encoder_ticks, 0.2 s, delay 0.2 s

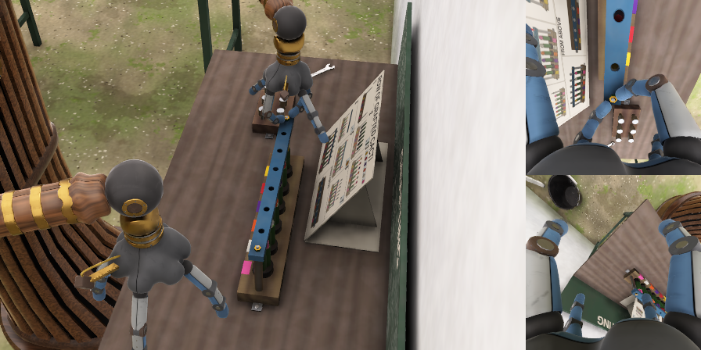R joints 86 94 -82 104 96 -97 -72, 558 -594 380, 0 0 -100, 0 100 0, 195, tips 0 -110 179, 109 0 179, 0 109 179, -109 0 179. L joints 43 80 -95 103 -98 83 -71, 672 147 187, 0 -10 -100, -66 -75 8, 19, tips 0 19 162, 146 0 157, 0 -19 163, -146 0 157. Torso joints 416. Base. Camera 858 -1196 1328, -13 69 -71, 99 17 -2
3029,3119,1117,3231,3140,947,1234,195,0,-110,179,109,0,179,0,109,179,-109,0,179,2543,2963,969,3221,938,2987,1237,19,0,19,162,146,0,157,0,-19,163,-146,0,157,416,0,0,2048

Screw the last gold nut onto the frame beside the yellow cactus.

3028,3120,1118,3230,3142,946,1234,195,0,-110,179,109,0,179,0,109,179,-109,0,179,2545,2943,990,3221,925,3010,1740,18,0,19,162,146,0,158,0,-19,162,-146,0,157,414,0,0,2048
